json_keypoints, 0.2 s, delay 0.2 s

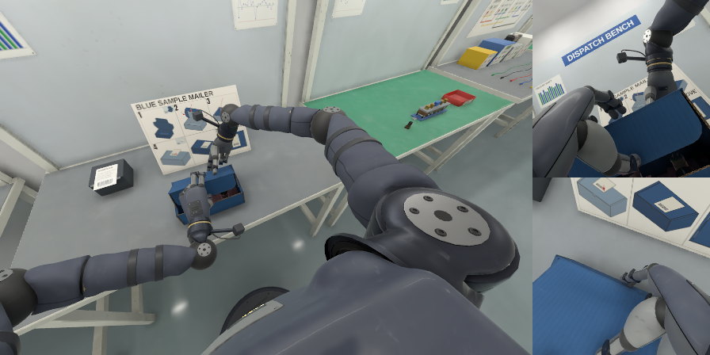R 599 -122 906, -51 56 -66, 78 -3 -62, 96, tips 15 -12 123, 24 105 125, 7 106 125, -10 40 66, -21 39 60. L 514 -68 943, 79 -33 -52, -53 7 -85, 62, tips 15 -7 124, 24 -84 126, 6 -84 125, -10 -40 66, -21 -39 60. Base. Camera 113 -42 1421, 52 -35 -78, -56 -83 0
{"right": {"points": [659.2, -189.2, 985.4, 553.3, -120.5, 942.6, 643.9, -123.9, 870.2], "thumb": [15.5, -12.2, 123.0], "index": [23.7, 104.8, 124.6], "middle": [6.6, 106.4, 125.5], "ring": [-9.6, 40.1, 66.0], "little": [-21.5, 39.0, 59.9]}, "left": {"points": [419.0, -27.9, 1005.0, 492.0, -64.9, 908.2, 535.2, -70.8, 977.5], "thumb": [14.9, -7.3, 124.2], "index": [24.0, -84.3, 125.5], "middle": [6.5, -84.2, 125.0], "ring": [-10.2, -40.3, 65.9], "little": [-21.1, -38.7, 59.7]}, "base": [0.0, 0.0, 0.000]}

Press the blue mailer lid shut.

{"right": {"points": [644.3, -186.3, 988.1, 543.6, -119.4, 932.0, 641.7, -124.2, 870.2], "thumb": [14.9, -12.9, 123.1], "index": [24.1, 105.5, 124.7], "middle": [6.6, 106.5, 125.5], "ring": [-9.6, 40.2, 65.5], "little": [-21.6, 38.9, 59.3]}, "left": {"points": [417.8, -27.8, 992.5, 491.7, -65.1, 897.1, 533.3, -70.5, 964.1], "thumb": [15.8, -10.3, 124.3], "ring": [-10.3, -40.2, 65.4], "little": [-20.7, -38.7, 59.8]}}
